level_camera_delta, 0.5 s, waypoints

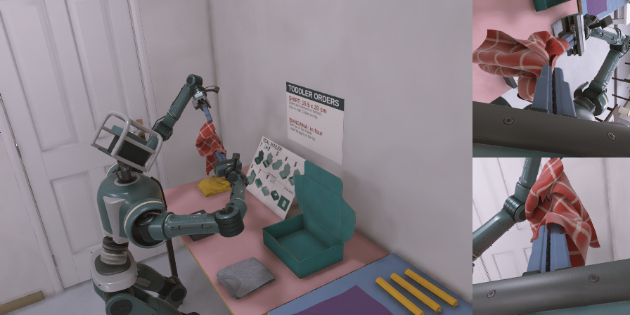R -131 693 1597, -41 -27 87, 90 -1 43, 2. L -167 571 1732, 31 72 -62, -13 -61 -78, 2. Base. Camera 1055, -3 41 91, 100 8 0

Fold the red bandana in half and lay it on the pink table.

R508448496474500488498 L487549527503521478498 B500500500
